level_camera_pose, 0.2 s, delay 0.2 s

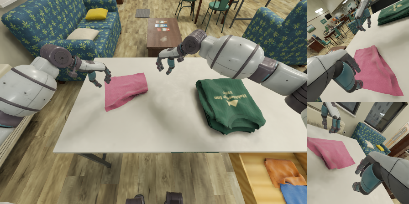R 68 500 590, -5 100 4, -77 -7 64, 31, tips 21 33 153, 30 83 155, 6 84 155. L -292 515 499, 0 100 0, -70 0 -72, 29, tips 21 -33 153, 30 -82 155, 6 -83 154. Base. Head 0 55. Camera 1426, 0 82 57, 100 0 0
R517625398495600504423493564031t500500500i500500500m500500500 L427629375500600500430500428029t500500500i500500500m500500500 B500500500 E500500

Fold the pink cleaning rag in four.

B533554503 E500499
